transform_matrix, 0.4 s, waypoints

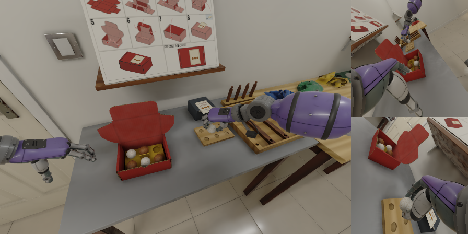R 523 -286 96, 30 -6 -95, 59 80 14, 33, tips 15 20 124, 24 68 125, 6 67 125, -10 42 57. L 438 229 146, 2 -7 -100, -34 94 -8, 96, tips 15 12 123, 24 -106 124, 6 -106 125, -10 -40 67. Base. Head -15 42. Camera 164 -22 531, 72 -19 -67, -26 -97 0
right matrix: -0.748 0.590 0.304 0.523 0.603 0.795 -0.063 -0.286 -0.279 0.136 -0.951 0.096; gripper: 0.033; thumb: 0.015 0.020 0.124; index: 0.024 0.068 0.125; middle: 0.006 0.067 0.125; ring: -0.010 0.042 0.057
left matrix: -0.941 -0.337 0.020 0.438 -0.338 0.938 -0.075 0.229 0.006 -0.077 -0.997 0.146; gripper: 0.096; thumb: 0.015 0.012 0.123; index: 0.024 -0.106 0.124; middle: 0.006 -0.106 0.125; ring: -0.010 -0.040 0.067
base: 0.000 0.000 0.000
head: -0.262 0.732

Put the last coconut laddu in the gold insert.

right matrix: -0.716 0.628 0.304 0.481 0.632 0.769 -0.098 -0.196 -0.295 0.122 -0.948 0.105; gripper: 0.018; thumb: 0.016 0.033 0.122; index: 0.023 0.062 0.124; middle: 0.006 0.062 0.123; ring: -0.011 0.043 0.056
left matrix: -0.941 -0.337 0.021 0.438 -0.338 0.938 -0.075 0.230 0.006 -0.077 -0.997 0.146; thumb: 0.015 0.012 0.122; ring: -0.010 -0.040 0.066
